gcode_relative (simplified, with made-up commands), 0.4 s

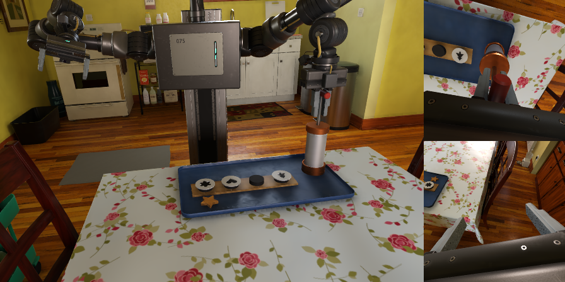R 498 -363 317, 79 21 -58, 46 -83 32, 110. L 551 397 193, 0 0 -100, -22 97 0, 17. Base. Camera 1356 174 458, -91 -10 -40, -9 100 -4

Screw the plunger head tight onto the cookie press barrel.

T2 G91 G1 X-0.3 Y0.7 Z-0.3 A-0.1 B-0.2 C-30.9 S8.9
